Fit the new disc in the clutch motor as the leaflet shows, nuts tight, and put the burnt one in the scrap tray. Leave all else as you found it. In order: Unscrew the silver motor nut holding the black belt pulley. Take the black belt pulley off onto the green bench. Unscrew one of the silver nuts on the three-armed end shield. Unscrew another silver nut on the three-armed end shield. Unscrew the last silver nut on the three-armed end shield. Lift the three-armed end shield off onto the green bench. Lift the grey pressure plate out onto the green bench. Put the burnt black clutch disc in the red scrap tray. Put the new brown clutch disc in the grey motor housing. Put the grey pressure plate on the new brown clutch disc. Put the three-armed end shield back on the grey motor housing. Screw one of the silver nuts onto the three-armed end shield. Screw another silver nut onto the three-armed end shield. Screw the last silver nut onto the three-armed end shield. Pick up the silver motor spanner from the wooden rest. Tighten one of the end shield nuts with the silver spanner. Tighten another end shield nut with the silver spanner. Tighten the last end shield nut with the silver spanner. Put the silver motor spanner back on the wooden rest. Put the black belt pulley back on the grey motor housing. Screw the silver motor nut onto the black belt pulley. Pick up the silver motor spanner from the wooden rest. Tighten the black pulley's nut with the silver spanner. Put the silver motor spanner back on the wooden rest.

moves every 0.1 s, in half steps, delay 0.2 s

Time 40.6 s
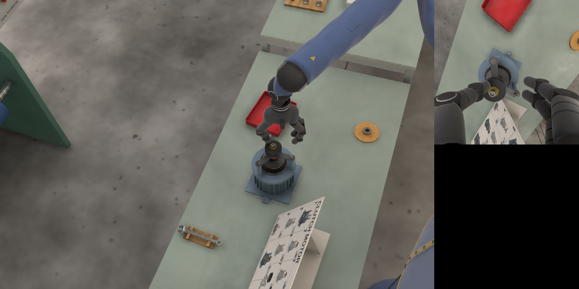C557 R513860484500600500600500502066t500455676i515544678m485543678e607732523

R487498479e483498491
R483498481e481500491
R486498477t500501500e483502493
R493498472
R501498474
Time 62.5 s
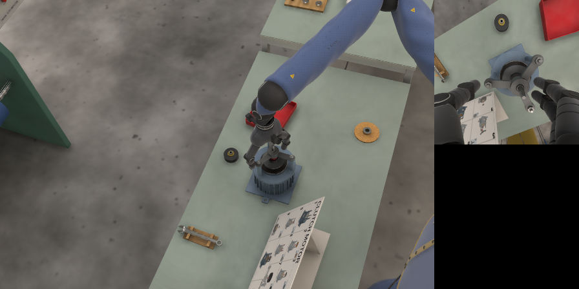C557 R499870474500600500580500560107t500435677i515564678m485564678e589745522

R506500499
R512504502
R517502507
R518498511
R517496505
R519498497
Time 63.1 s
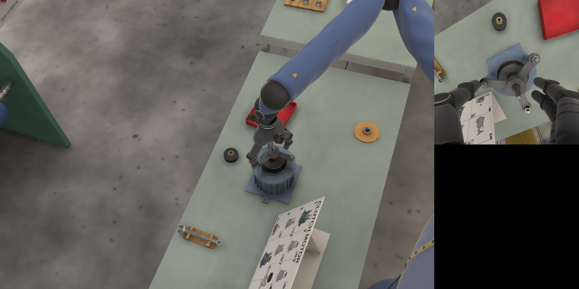C557 R501870476500600500580500560108t500433677i515564678m485564678e591745523

R519498497t500505500
R520498500t500507501
R523500496t500509501
R520500489t500511501
R498496479t500511501
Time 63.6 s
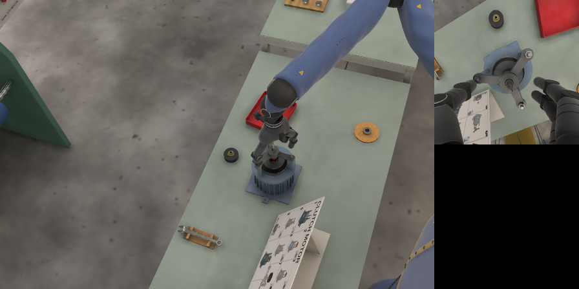C557 R505870476500600500580500561114t500428676i515564678m485564678e595745525

R470492476
R452494510t500498500e471500483
R451498548t500496500e487504496
R486500554t500496500
R522504536
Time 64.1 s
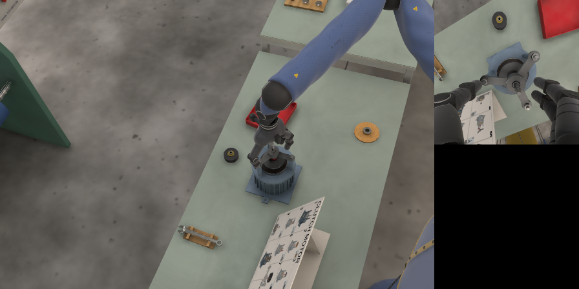C557 R500870476501600500580500560105t500437677i515564678m485564678e591745523

R529500507
R518498481
R501498474
R495498473
R501498474
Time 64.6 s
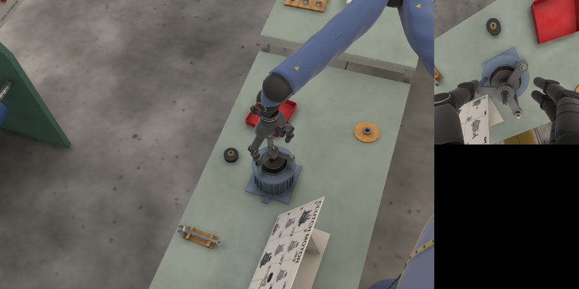C557 R502870482500600500581500559107t500435677i515564678m485564678e594745526

R507500473
R514502478t500502500
R519502487t500504500
R519500495t500505500
R520500502t500508501
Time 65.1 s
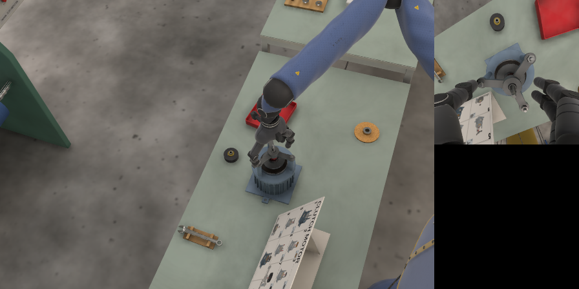C557 R503870476500600500580500559112t500429676i515564678m485564678e593745525

R523500496t500510501
R521500487t500512501
R498496479t500511501e486496489
R471492479e469494478
R454492510t500498500e472502485
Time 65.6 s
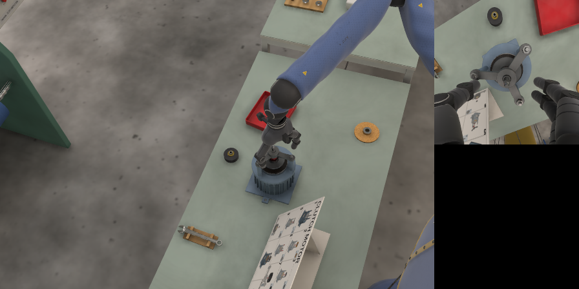C557 R507870475500600500580500560105t500437676i515564678m485564678e596745526

R451496546t500496500e486510498
R484502554t500496500e510512514
R520504536e527506521
R529500507
R518498481
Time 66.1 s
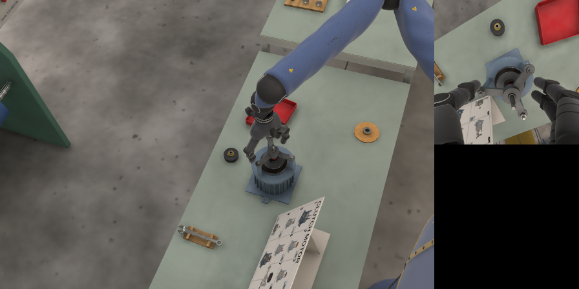C557 R499870482501600500580500560106t500435677i515564678m485564678e592745524

R501498474
R495498473
R501498474
R509500473t500499500
R514500480
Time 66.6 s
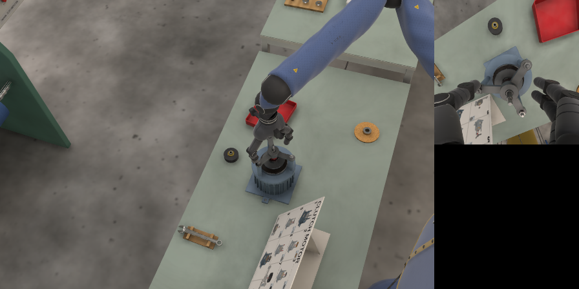C557 R501870480500600500581500558108t500434676i515564678m485564678e593745525

R517500487t500504501
R519500495t500506501
R520502500t500507501
R523500496t500510501
R521500487t500512501
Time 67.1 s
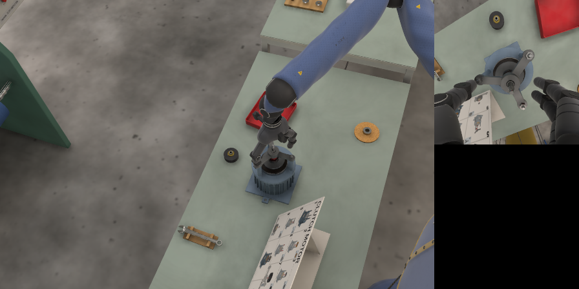C557 R504870476500600500580501560114t500427676i515564678m485564678e594745525

R498496479t500511501
R472494475
R457494490t500498500
R458496509t500496500e476502486
R476496512t500496500
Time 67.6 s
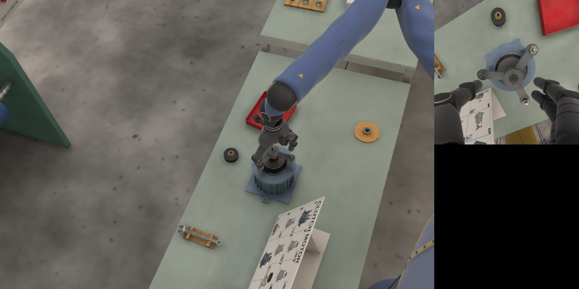C557 R503870472500600500580500560103t500439677i515564678m485564678e592745524

R493496503
hold
hold
R495498517
R493498537
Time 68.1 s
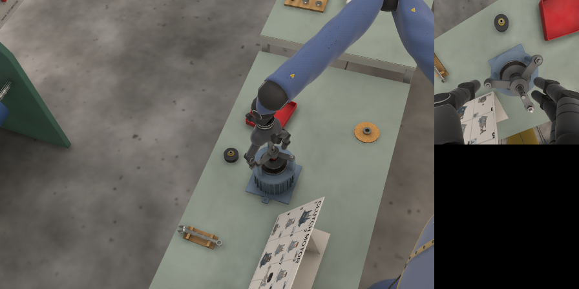C557 R499869475500600500580500560107t500435677i515564678m485564678e589744522

R511502541
R529504530
R528502505
R515498482
R502496476
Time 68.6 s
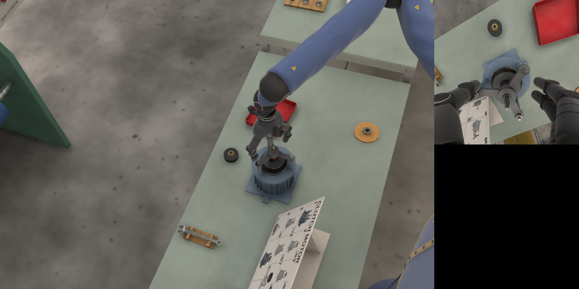C557 R501870483500600500580500560107t500435677i515564678m485564678e594746525

R497498473
R499498471t500498499
R505498470t500497499
R515498474
R519498485500494500500
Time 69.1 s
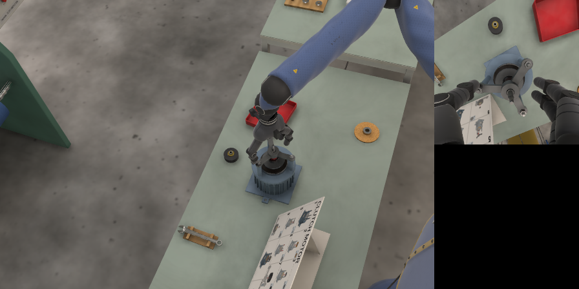C557 R501870479500600500581500558110t500431676i515564678m485564678e593746525

R519500495t500505501e509498506
R520500502t500507501
R521500496t500509501
R519500487t500511502
R498496479t500510501
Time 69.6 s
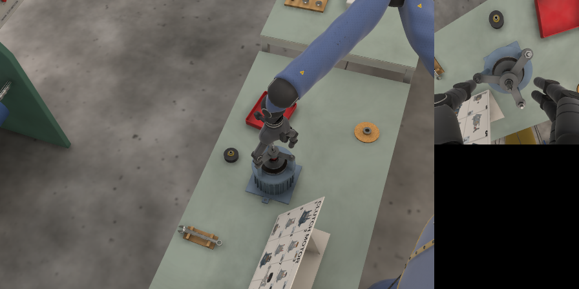C557 R506870476499600500579501561114t500427675i515564678m485564678e595744525

R472492475
R457494488t500499500
R456496508t500496500
R476498512
R493498503
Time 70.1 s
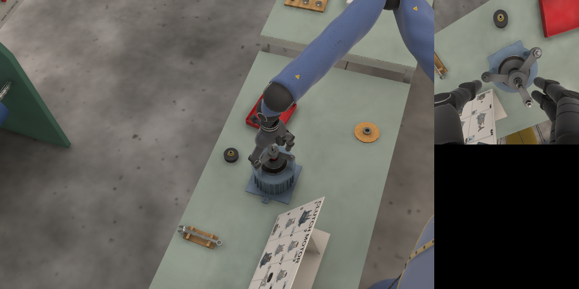C557 R501869473500600500580500561104t500437677i515564678m485564678e591744523

hold
R501496496
hold
hold
R496498520
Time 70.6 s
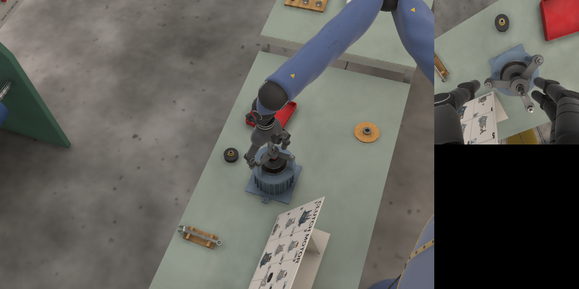C557 R499869474500600500580500561107t500435677i515564678m485564678e589745522

R495498540e511502508
R511500541
R528502527
R528502505
R517498483
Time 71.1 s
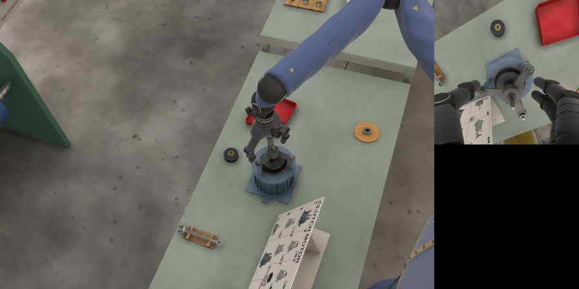C557 R500870482500600500580500561107t500435677i515564678m485564678e592745524

R502496476
R497498473
R499498471
R507498471t500498500
R514498478t500502500
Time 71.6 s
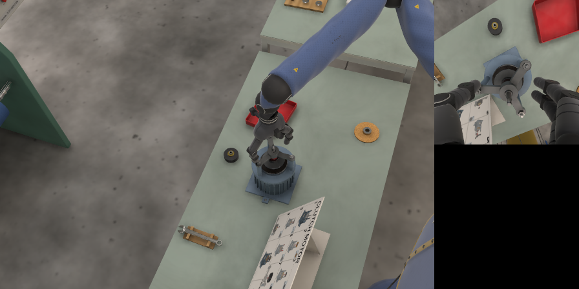C557 R501870480499600500581500558108t500434677i515564678m485564678e594745525

R519498487t500504500
R519500497t500506500
R518500501t500507501
R521500496t500509501
R521500487t500511501
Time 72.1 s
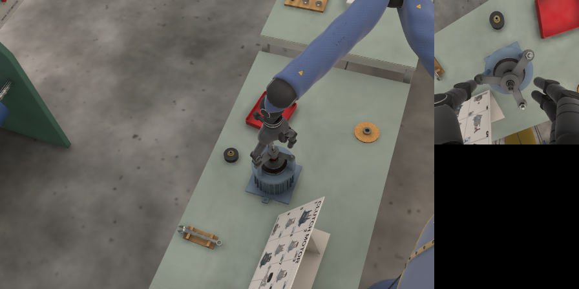C557 R504870476499600500580501561114t500428675i515564678m485564678e594745525

R498496479t500510501e486496489
R470492474t500502501
R457492488t500497500
R458496509
R476498512
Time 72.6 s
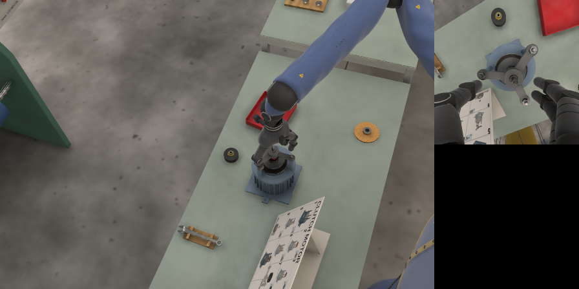C557 R503869472500600500580500561104t500438677i515564678m485564678e593744524

R493498503
Rt500499500
hold
hold
hold
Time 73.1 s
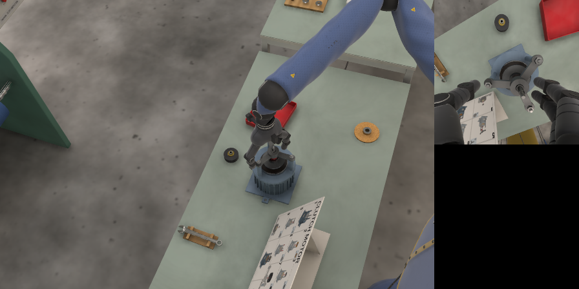C557 R499869474500600500580500560107t500435677i515564678m485564678e589745522

R500488498500502500500
R500476498500508500500
R502468500500522500500
R503470505500540500500
R505482509500560500500e510506510
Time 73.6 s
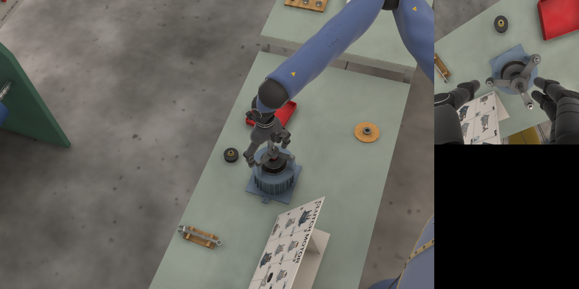C557 R499866474500600500582500557107t500434677i515564678m485564678e590744522

R506492511500572500500
R508496512502578500500
R508498512502578498500
R508498512500578498500e505520515
R506498511500578500500e509500506
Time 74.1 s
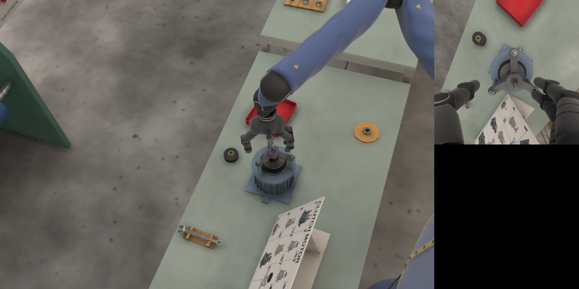C557 R500863478500600500600500498107t500434677i515564678m485564678e593746525

R508498512500580500500e510488500
R508496510500580500500e508500503
R506496511502578500500e508516514
R506500513502578500500e505524517
R506500511500576500500e507504505
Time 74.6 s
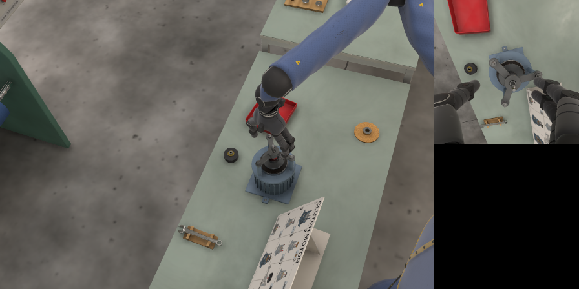C557 R502863482500600500572500430107t500434677i515564678m485564678e596746527

R506502509500570500500e507490497
R507512505500554500500e502502502
R506524503500538500500
R502528500500520500500
R500520500
